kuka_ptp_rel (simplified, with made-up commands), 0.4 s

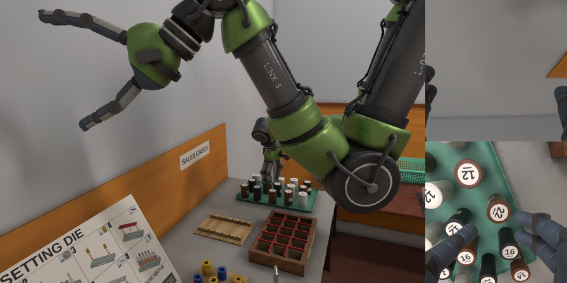R joints 7 8 77 -36 -94 -77, 479 -327 112, 0 5 -100, 34 94 5, 40, tips 0 -29 146, 12 28 147, -12 28 146. L joints 27 14 137 0 -108 0, 559 468 601, 88 46 -13, -11 -6 -99, 126, tips 0 75 145, 12 -74 147, -12 -74 147. Torso joints 813. Base. Camera 201 748 604, 44 -86 -28, -90 -44 -6

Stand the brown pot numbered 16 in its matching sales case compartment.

R: PTP_REL {A1 4.90, A2 9.05, A3 -15.50, A4 -1.86, A5 5.33, A6 4.49}
R: GRIP(40.2)
L: PTP_REL {A1 0.09, A2 -0.04, A3 0.11, A4 0.08, A5 -0.05, A6 -0.03}
